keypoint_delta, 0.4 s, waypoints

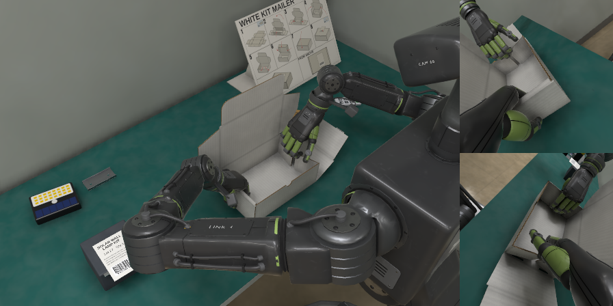R 231 919 920, 20 97 13, -81 24 -54, 0, tips 64 96 80, 23 80 105, 5 84 111, -13 78 106, -31 68 91. L 13 964 745, -2 100 -3, -76 -3 -65, 4, tips 16 -50 121, 21 -68 125, 4 -69 124, -12 -70 121, -28 -70 109. Base. Camera 989, 0 71 70, 100 0 0

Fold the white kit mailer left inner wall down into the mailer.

R500508499507498502507499502t500500500i501503502m500500500r500501501l500500500 L501504501502500501495500496t504475485i500518494m501509497r500506499l500502500 B500500500
